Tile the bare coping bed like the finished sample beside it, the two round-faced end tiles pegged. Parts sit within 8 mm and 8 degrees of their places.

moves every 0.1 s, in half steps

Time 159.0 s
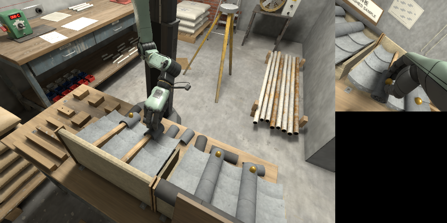C546 R491653378488595473454470416026t519531649i531576650m508577650r486550571e475626499

Rt500501500i499503499r501498508
R501494502t500499500i500504499m501503500r500499506
R502486506t500495500i500507500m501507500
R497474510t500491500i500510500m500509500r500500502
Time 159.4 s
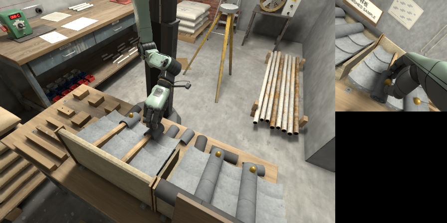C546 R491651379488595473454470416035t519528649i531583650m508583650r486549579e475626499

R486466515497504500500t500489500i500510500m500510500
R456470525493510498500t500489500i500510500m500511500
R422480535490516497500t500489500i500510500m500511500
R402486539489518498500t500492500i500509500m500509500
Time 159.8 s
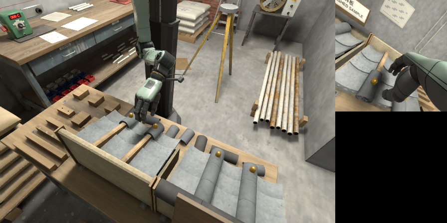C546 R479645385487594468447466422063t519514649i531596650m508597650r487549579e471628504

R399488541488518497500t501496500
R400490543489518495500m500502500
R400492543489518498500
R400494543489520498500
